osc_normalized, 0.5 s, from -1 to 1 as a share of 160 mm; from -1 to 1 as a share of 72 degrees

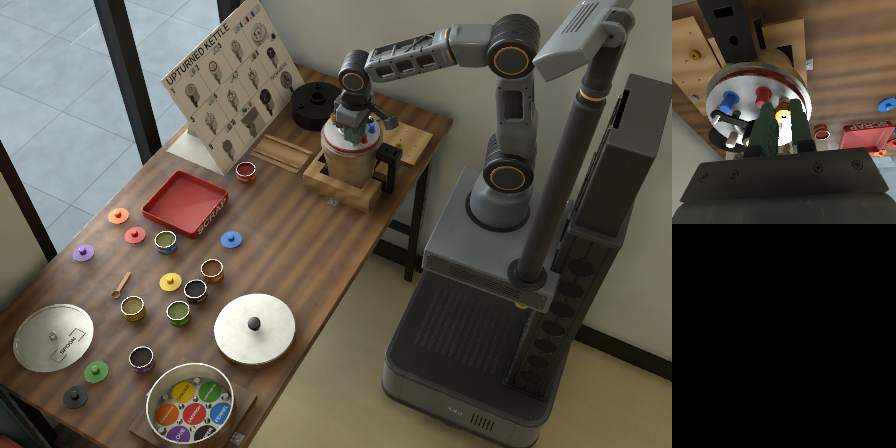R 420 64 211, 0 0 -100, 5 100 0, 17. Base. Camera -59 1211 1420, 26 -57 -78, -91 -42 0

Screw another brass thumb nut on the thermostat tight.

[0.001, 0.001, -0.002, 0.000, 0.000, -0.491, 1.00, 0.000, 0.000, 0.000]
